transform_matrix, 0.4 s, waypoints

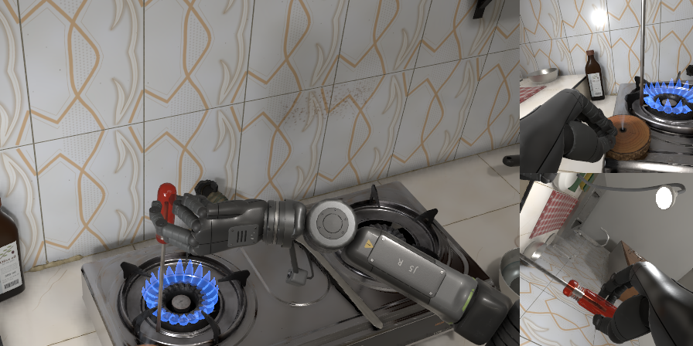R 752 95 301, 94 33 -3, -33 94 1, 17, tips 16 31 124, 24 63 126, 6 63 125, -10 43 56, -22 41 51. L 690 167 31, 49 -42 -76, -87 -32 -38, 0, tips 14 -42 123, 22 -51 126, 4 -50 125, -13 -51 122, -28 -53 109. Base. Camera 45 472 1016, 63 -47 -63, -53 -84 9
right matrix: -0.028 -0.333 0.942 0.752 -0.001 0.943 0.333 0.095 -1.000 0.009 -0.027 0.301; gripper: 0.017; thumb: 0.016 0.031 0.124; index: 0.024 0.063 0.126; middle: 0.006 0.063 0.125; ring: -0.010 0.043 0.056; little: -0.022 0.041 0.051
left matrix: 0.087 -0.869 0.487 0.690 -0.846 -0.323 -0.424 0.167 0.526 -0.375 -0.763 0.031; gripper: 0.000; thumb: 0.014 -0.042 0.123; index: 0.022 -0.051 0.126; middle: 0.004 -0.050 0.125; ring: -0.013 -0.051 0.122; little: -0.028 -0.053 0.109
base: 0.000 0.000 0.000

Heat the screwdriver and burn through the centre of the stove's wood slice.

right matrix: -0.040 -0.478 0.877 0.718 0.002 0.878 0.479 0.138 -0.999 0.021 -0.034 0.291; gripper: 0.002; thumb: 0.018 0.055 0.115; index: 0.022 0.051 0.121; middle: 0.006 0.050 0.120
left matrix: 0.091 -0.871 0.482 0.689 -0.846 -0.323 -0.424 0.167 0.526 -0.369 -0.766 0.027; thumb: 0.015 -0.045 0.123; index: 0.021 -0.048 0.125; middle: 0.004 -0.049 0.125
